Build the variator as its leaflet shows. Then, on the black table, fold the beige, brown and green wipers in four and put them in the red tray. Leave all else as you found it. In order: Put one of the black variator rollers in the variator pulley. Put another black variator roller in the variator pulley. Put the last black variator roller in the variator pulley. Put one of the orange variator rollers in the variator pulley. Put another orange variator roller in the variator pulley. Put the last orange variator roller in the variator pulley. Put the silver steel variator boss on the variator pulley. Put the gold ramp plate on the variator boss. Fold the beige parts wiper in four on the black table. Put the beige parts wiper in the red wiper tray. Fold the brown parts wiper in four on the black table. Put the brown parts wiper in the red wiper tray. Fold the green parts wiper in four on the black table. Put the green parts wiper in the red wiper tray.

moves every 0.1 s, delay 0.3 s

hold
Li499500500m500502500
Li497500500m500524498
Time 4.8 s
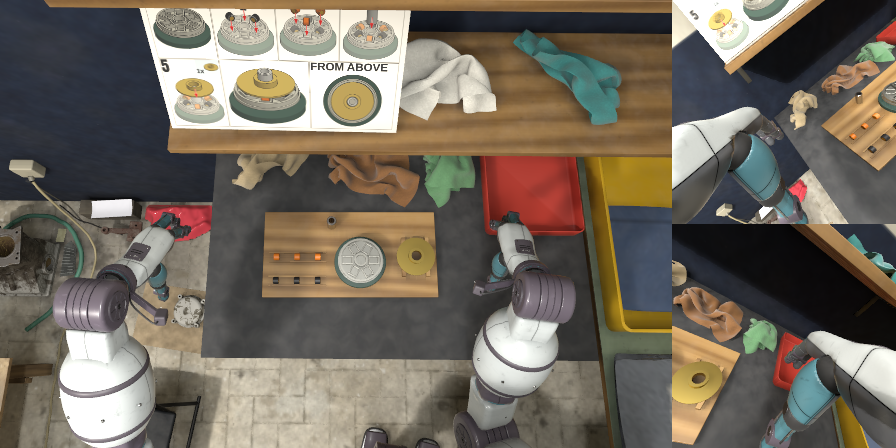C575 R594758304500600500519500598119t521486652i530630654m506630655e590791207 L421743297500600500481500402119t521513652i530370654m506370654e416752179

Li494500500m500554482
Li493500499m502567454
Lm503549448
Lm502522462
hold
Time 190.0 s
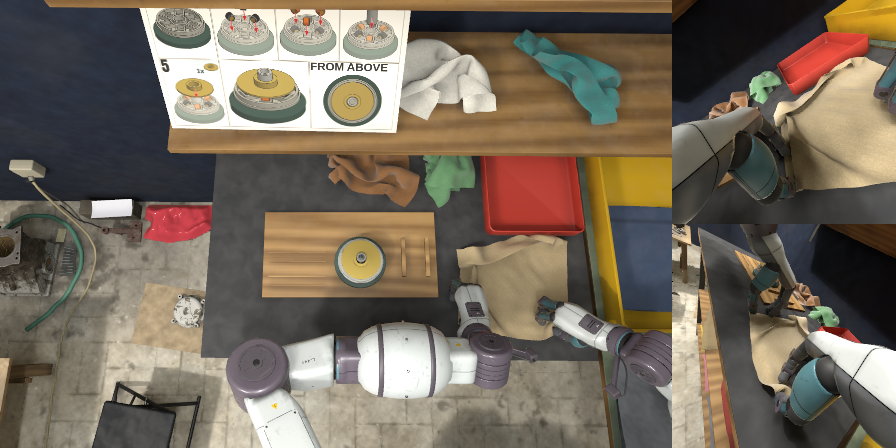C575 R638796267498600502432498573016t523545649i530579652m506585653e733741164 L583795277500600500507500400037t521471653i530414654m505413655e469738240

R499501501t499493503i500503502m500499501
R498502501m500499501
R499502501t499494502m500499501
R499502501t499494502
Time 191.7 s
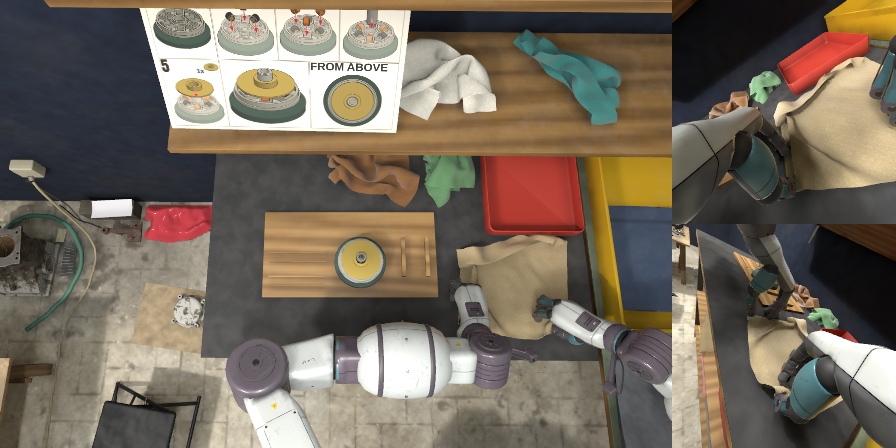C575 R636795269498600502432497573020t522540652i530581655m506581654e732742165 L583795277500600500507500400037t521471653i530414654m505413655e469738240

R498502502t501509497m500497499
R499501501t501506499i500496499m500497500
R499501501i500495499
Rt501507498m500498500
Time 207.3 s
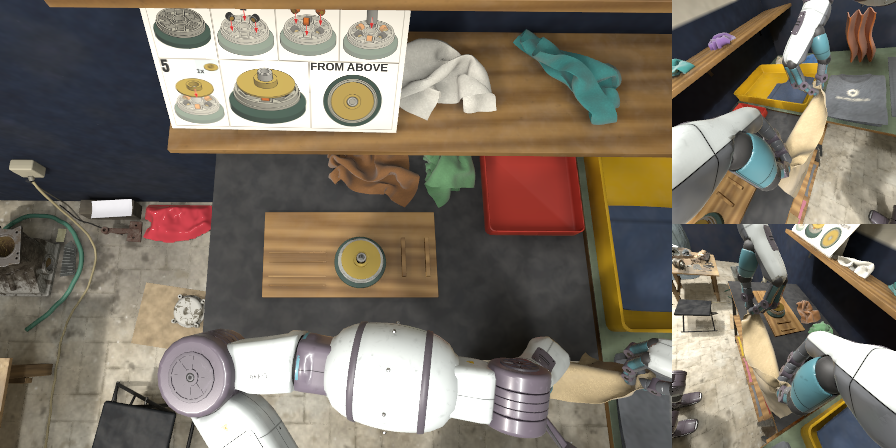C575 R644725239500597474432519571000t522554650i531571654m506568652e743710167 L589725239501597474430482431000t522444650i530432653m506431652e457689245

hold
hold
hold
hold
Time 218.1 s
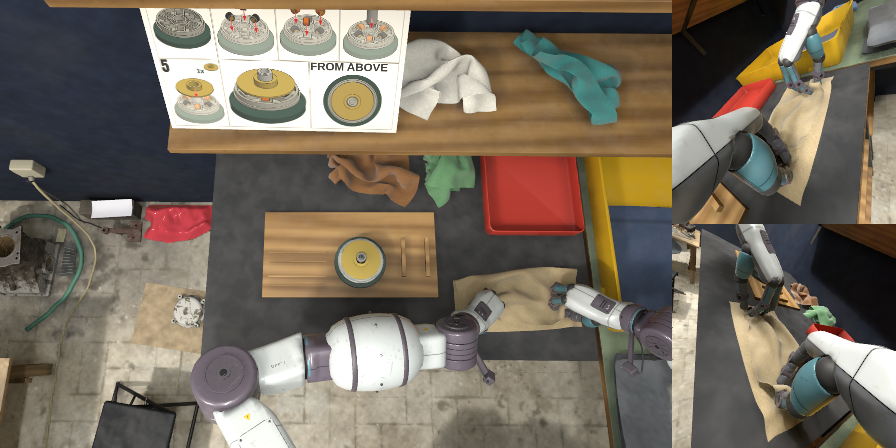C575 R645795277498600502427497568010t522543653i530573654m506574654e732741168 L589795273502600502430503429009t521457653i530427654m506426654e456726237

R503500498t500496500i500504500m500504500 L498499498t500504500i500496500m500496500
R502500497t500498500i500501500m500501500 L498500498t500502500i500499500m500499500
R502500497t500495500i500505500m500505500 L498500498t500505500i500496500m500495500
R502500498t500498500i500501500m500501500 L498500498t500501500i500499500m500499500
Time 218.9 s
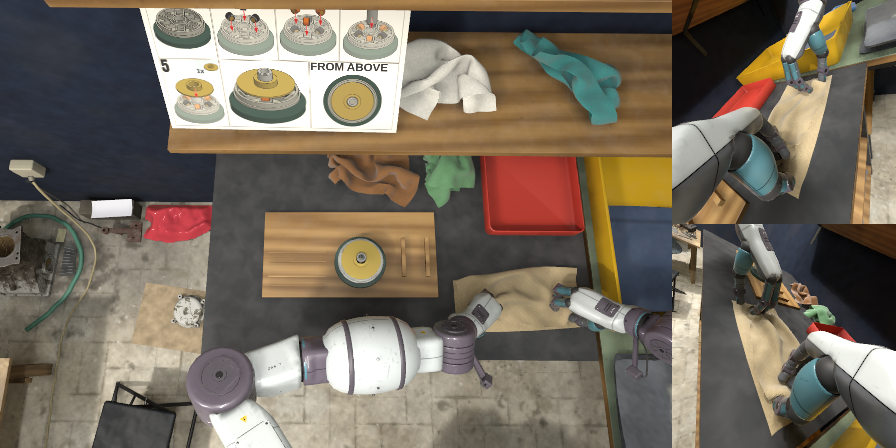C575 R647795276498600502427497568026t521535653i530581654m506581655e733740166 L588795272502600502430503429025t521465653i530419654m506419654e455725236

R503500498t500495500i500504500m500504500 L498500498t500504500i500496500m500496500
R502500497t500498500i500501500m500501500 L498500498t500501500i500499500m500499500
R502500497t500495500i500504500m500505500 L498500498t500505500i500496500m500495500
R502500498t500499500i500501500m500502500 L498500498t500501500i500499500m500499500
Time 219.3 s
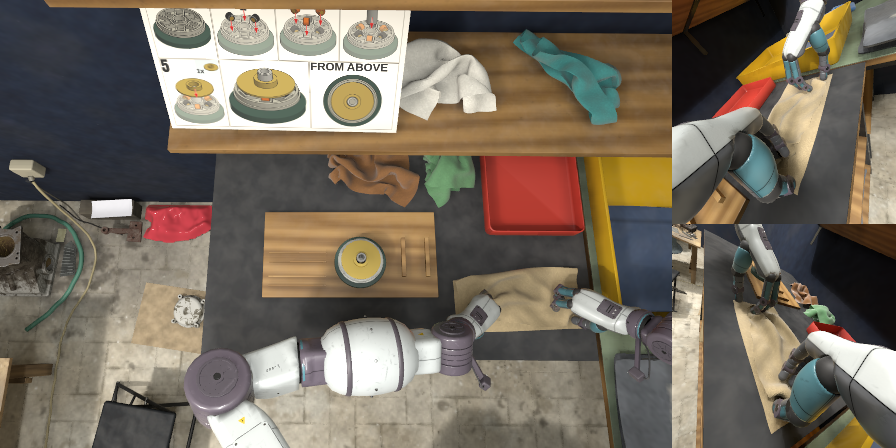C575 R648795275498600502427497568033t521532653i530585654m506584655e734739165 L587795271502600502430503429032t521468653i530416654m506416654e454725235

R503500498t500496500i500505500m500505500 L498500498t500504500i500496500m500496500
R503500498t500499500i500502500m500501500 L498500498t500501500i500499500m500499500
R503500498t500495500i500505500m500504500 L498500498t500505500i500496500m500496500
R502500498t500493500i500506500m500506500 L498500498t501507500i500493500m500494500
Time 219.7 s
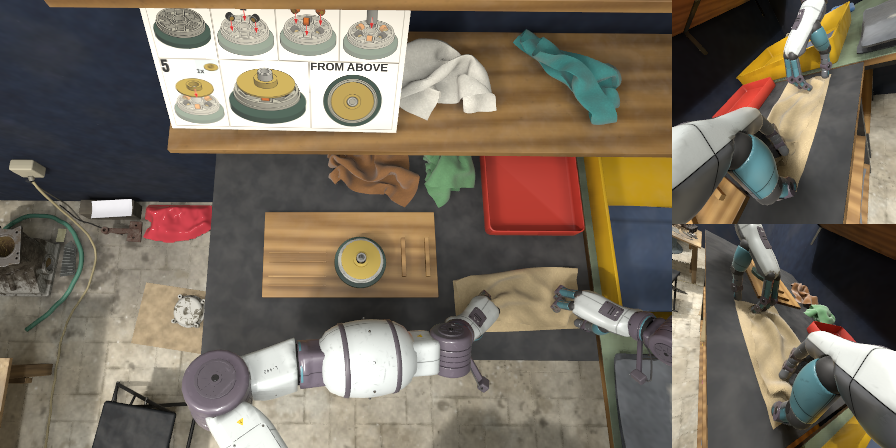C575 R649795274498600502427497568039t521528653i530588654m506588655e734739164 L586795270502600502430503429038t521471653i530413654m506412655e453724235

Rt500490500i500509500m500510500 Lt501509500i500491500m500492500
Rt500490500i500510500m500510500
R500496500 L500495500
R500490500 L500490500
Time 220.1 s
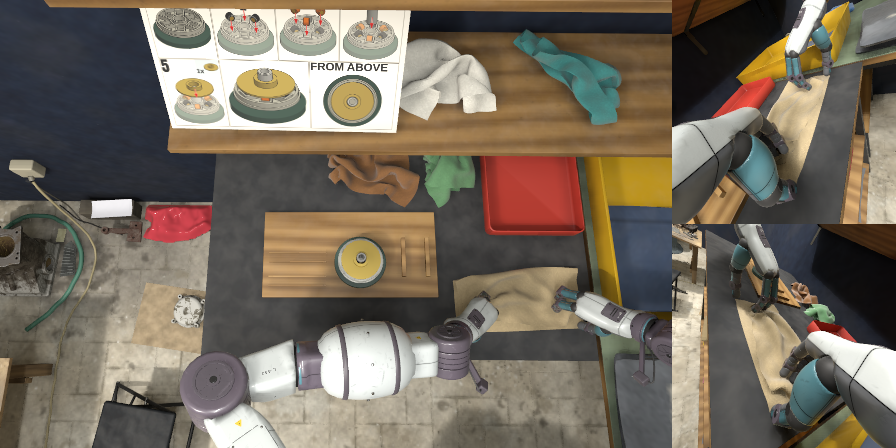C575 R650795273498600502427497568051t521522653i530594654m506594655e735738163 L585795269502600502430503429049t521477653i530407654m506407655e452724234

R500482500 L500482500
R500478500e504489502 L500479500
R500477500 L500478500
R501481500 L500481500
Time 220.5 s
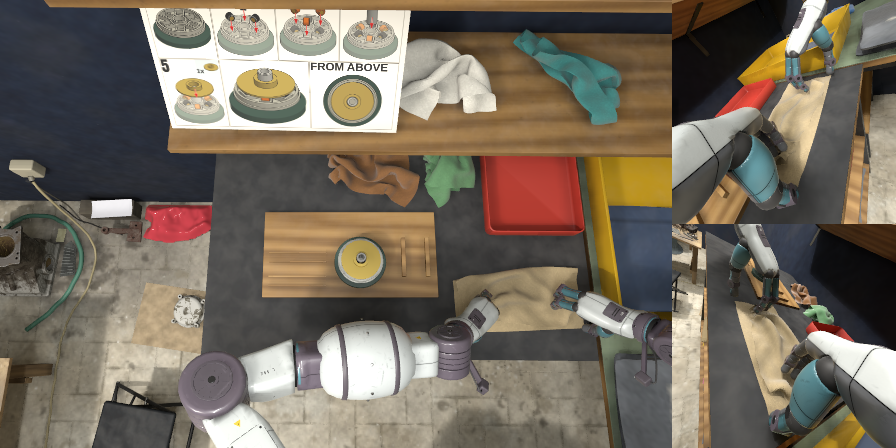C575 R650792273498600502427498568067t521514653i530602654m506602655e735738163 L585792269502600502430503429059t522482653i530402654m506402655e452724234

R500487500 L500486500
R500491501 L500491501
R500496500 L500496500
R500499500
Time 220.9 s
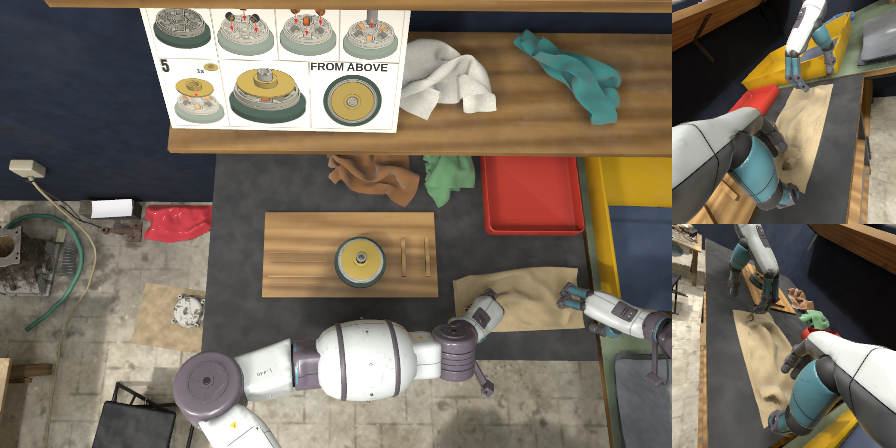C575 R650784273498600502427498568068t521514653i530602654m506602655e737734163 L585784269502600502430503429059t522482653i530402654m506402655e451720235

hold
hold
R494500502500497500500t501497500i500502500m500502500 L495496500
R487500505500494500500t501494500i500505500m500506500 L489491499e489490495
R479500508500491500500t500491500i500509500m500509500 L482486497e483485490
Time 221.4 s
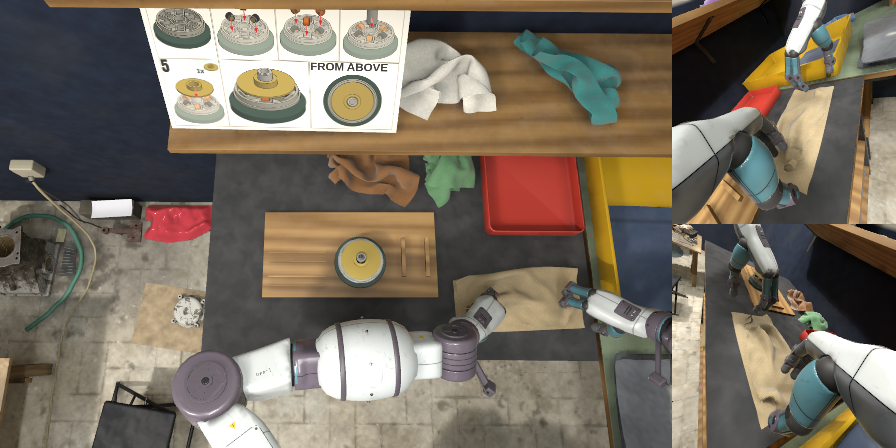C575 R650782273498600502427497568068t521514653i530602654m506602655e737733164 L585782269502600502430503429059t522482653i530402654m506402655e451719235

R474501509500489500500t500489500i500510500m500511500 L477484495e479483486
R472500511500488500500t500489500i500511500m500511500 L476482496
R472502510500487500500t500489500i500511500m500511500 L476483495
R475501510500487500500t500490501i500507501m500511500 L478483496
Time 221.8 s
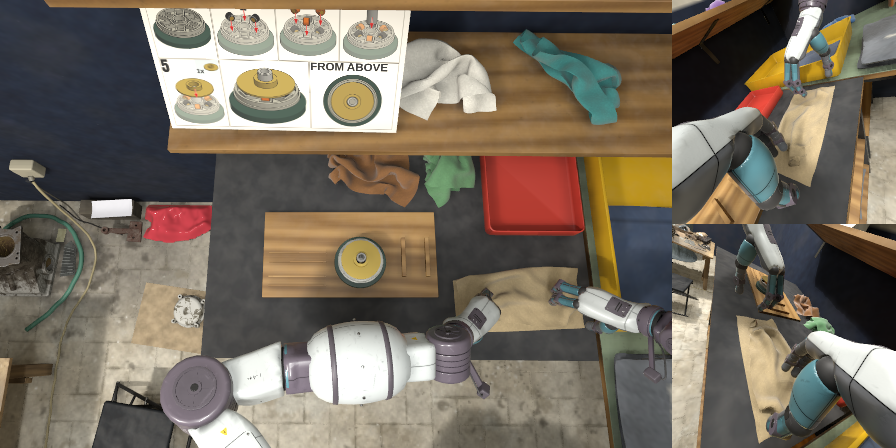C575 R644783275498600502421497561081t521507653i530609655m506609655e735735168 L580779268502600502430503429059t522482653i530402654m506402655e447716233

R476502509500487500500t500491500i500510500m500511500 L479484496
R478503508500487500500t500491499i500508499m500509500 L480486497499500501500
R480503508500487500500e485502523 L481487497
R481502508500487500500i500503499 L483488497
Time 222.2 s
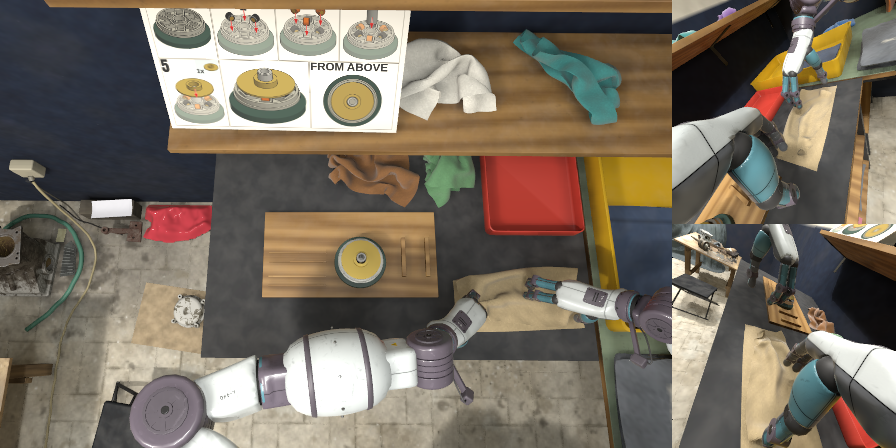C575 R634783279498600501411498546109t521493653i530622655m506623655e728739179 L571772266502600502430503429059t522482653i530402654m506402655e439710226

R483503507500487500500 L485488497499500500500
R485504506500488500500 L487490498
R487504505500488500500 L489491498
R489504504500487500500 L491494498
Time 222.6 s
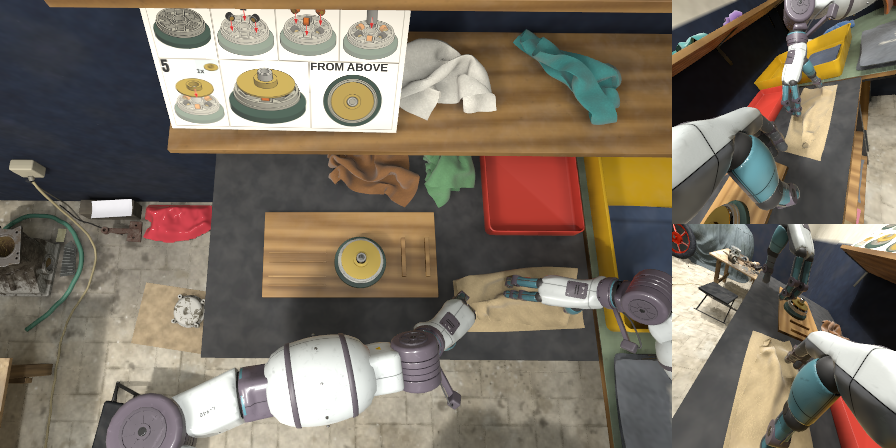C575 R626784282498600501404498529119t521486652i530629654m506630655e722740188 L564766265501600501430502429059t522482653i530402654m506402655e433705219

R491504503500487499500 L492495499499500501500
R493504502500487499500 L494496499
R496505502500488499500
R498506501500492500500 L499499499
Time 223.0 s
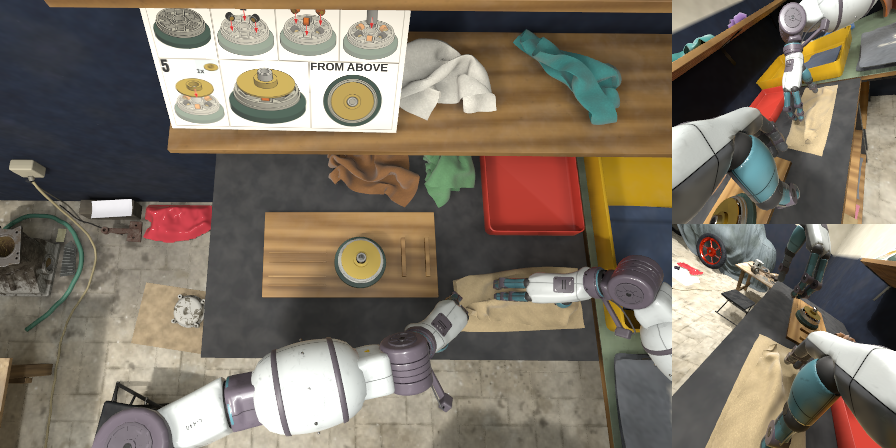C575 R621786284497600501401497511119t521486652i530627654m506630655e716742195 L559763264501600501430501429059t522482653i530402654m506402655e429702215

R500508500
R501510500
R500511500
R500512500
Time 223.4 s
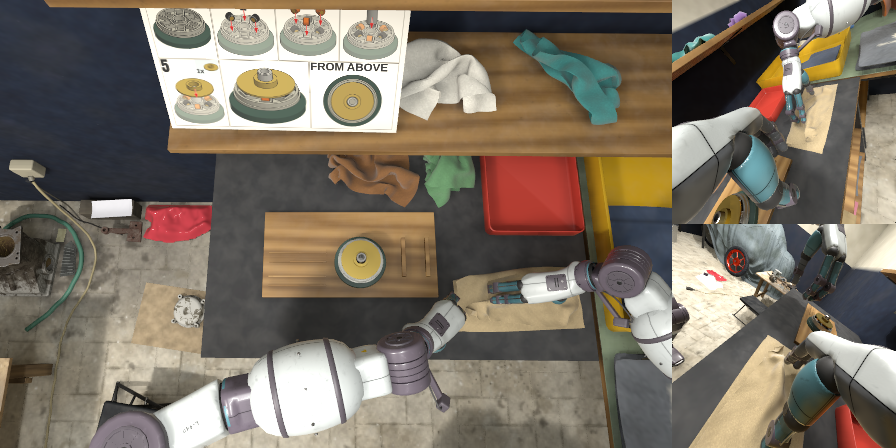C575 R619788285498600501400498497119t521486652i530627654m506630655e711743199 L558762264501600500430500429059t522482653i530402654m506402655e428701214

R500513500 L499500501
R500512500
R500509500
R500506500
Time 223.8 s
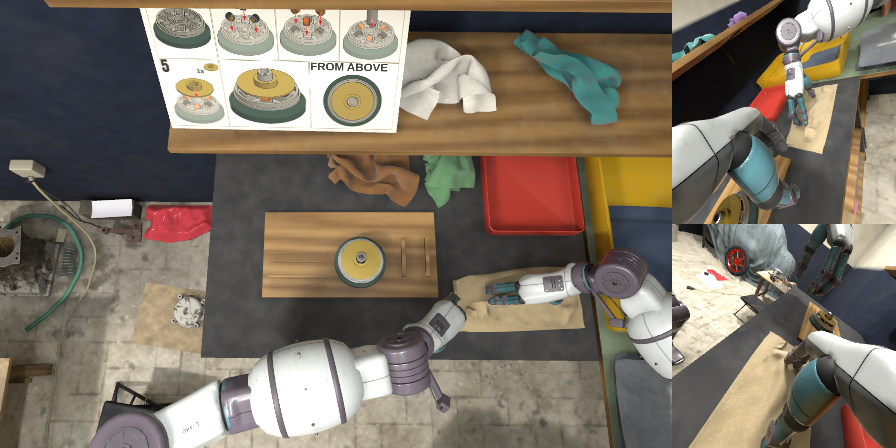C575 R619792285498600501400498497119t521486652i530627654m506630655e711745199 L558762264500600500430500429059t522482653i530402654m506402655e428701214

R500503500
R500503500
Rt501500500
hold
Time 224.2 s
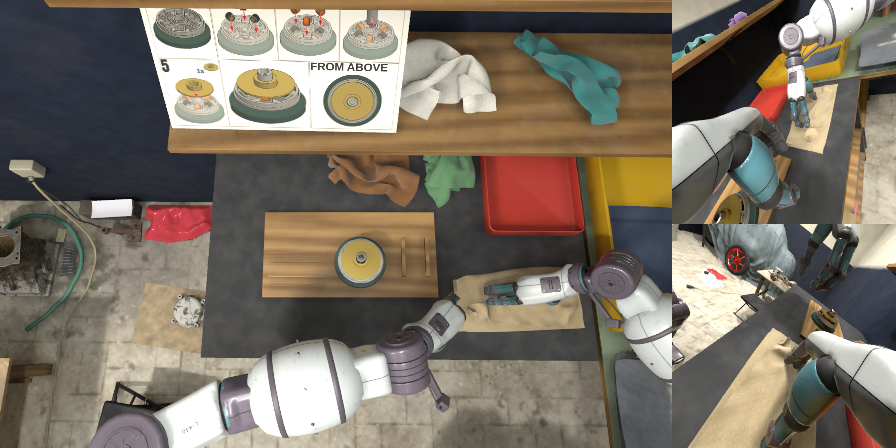C575 R619795285498600501400498497119t521486652i530627654m506630655e710746198 L558762264501600500430501429059t522482653i530402654m506402655e428701214

hold
hold
Rm500500499
Rt501501500
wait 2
R500503500t501502501
R500503500499500501500t501505502i500501500m500496501
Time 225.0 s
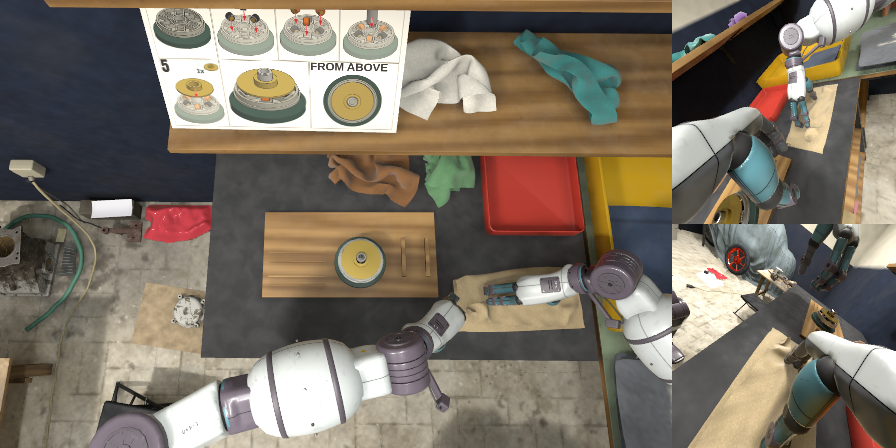C575 R619796285498600501400498497119t521485651i530627654m506631654e710746198 L558762264501600500430500429059t522482653i530402654m506402655e428701213

Rt501505501i499502499
R500504500
Rt501505501i500501500
Rt501507502i500498501m500496501
